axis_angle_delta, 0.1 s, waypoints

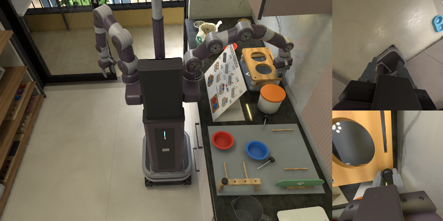R 64 -733 132, -1 -14 -99, 11 -99 14, 29. L 240 364 53, 0 0 -100, 64 -77 0, 56. Base. Camera -1129 -33 1260, 64 1 -77, -3 -100 -4

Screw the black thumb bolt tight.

right position: 0.0 0.0 0.0; rotation: -0.04 -0.18 -0.98 27.5; gripper: 0.0
left position: 0.0 0.1 0.0
base: 0.0 0.0 0.0
